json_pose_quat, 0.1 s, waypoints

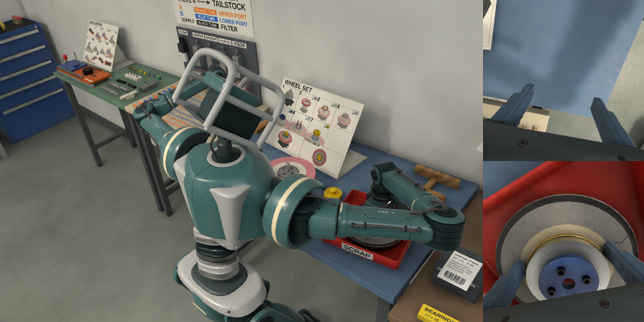R 393 -259 41, 0 1 -100, -100 8 0, 110. L 375 418 212, 0 -1 -100, -100 -1 0, 79. Base. Camera -504 -693 1007, 53 63 -57, 70 -70 -13
{"right": {"position": [0.393, -0.259, 0.041], "rotation": [0.003, -0.677, 0.736, 0.001], "gripper": 0.110}, "left": {"position": [0.375, 0.418, 0.212], "rotation": [0.004, 0.711, -0.703, 0.004], "gripper": 0.079}, "base": [0.000, 0.000, 0.000]}

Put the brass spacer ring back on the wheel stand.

{"right": {"position": [0.394, -0.252, 0.039], "rotation": [0.005, -0.681, 0.732, -0.002]}, "left": {"position": [0.375, 0.419, 0.212]}, "base": [0.000, 0.001, 0.001]}
